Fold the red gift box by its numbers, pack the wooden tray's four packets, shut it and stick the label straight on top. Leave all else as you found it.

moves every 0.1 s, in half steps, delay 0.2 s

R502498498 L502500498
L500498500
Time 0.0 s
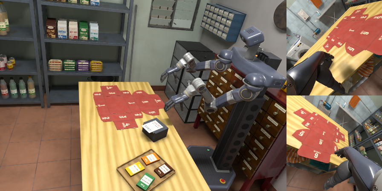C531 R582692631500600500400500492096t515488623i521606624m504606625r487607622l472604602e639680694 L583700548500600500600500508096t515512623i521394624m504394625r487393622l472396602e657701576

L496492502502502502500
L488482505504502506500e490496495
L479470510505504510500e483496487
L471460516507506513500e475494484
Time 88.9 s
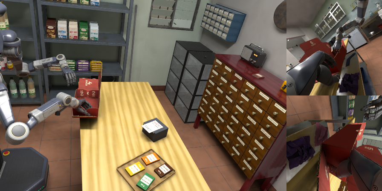C531 R443723537575566505475521595000t515539624i519552626m505549624r488545621l473549610e379692443 L392710605532582452455557568029t515476625i521431625m504431625r487430622l473428609e297706629

L506498600485500489500e529472534
L536502581485502489500e555468540
L569506559487504493500e581462542
L593504533494506496500e601456536
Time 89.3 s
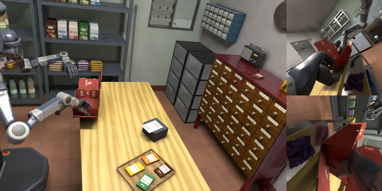C531 R443723537575566504475522594000t515539624i519552626m505549624r488545621l473549610e379692443 L391708625537575445458566563029t515476625i521431625m504431625r487430622l473428609e299701636

L603502514498506498500e610450526
L603500506500506500500
L597500505502504502500
L566500499502502500500
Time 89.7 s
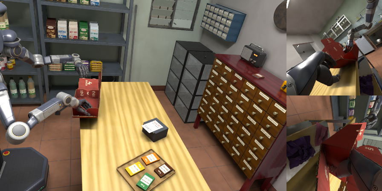C531 R443723537575566504475522594000t515539624i519552626m505549624r488545621l473549610e379692443 L412709635537570438464572560029t515476625i521431625m504431625r487430622l473428609e320691643

L526500496
hold
hold
hold
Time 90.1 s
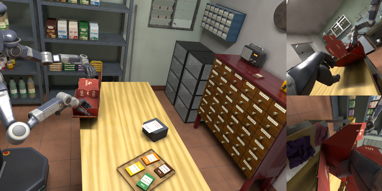C531 R443723537575566504475522594000t515539624i519552626m505549624r488545621l473549610e379692443 L424709635535570438466572561029t515476625i521431625m504431625r487430622l473428609e338683643

L498500498
hold
L498500496
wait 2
Ri500481491m500498499r500500499 L490518481t500501500i500499500m500498500r500499500l500499500
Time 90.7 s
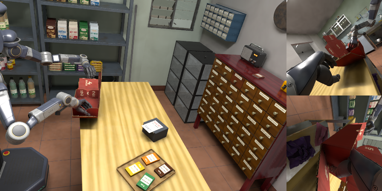C531 R443723537575566504475522594000t515539624i519552626m505549624r488545621l473549610e379692443 L424709635536570438465571561029t515476625i521431625m504431625r487430622l473428609e337683643

L485534463500498500500t500510500i500490500m500490500r500491500l500491500
L491510457t500517500i500483500m500484500r500487500l500485500
L499476456i500485500m500485500r500487500l501488500e474516500
Rr501498499 L504460454504504502500r500490500
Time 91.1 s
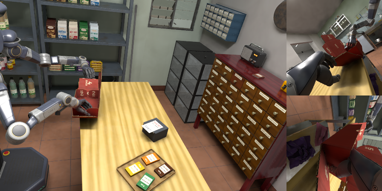C531 R443723537575566504475522594000t515539624i520552626m504549624r488545621l473549610e379692443 L422713631536570438465571561034t515478625i521428625m504428625r487428622l473426609e334688641

L506460451508510503500
L506460449510516505500l500498500
L506462449512520505500t500501500
L508464449510522505500l499498500
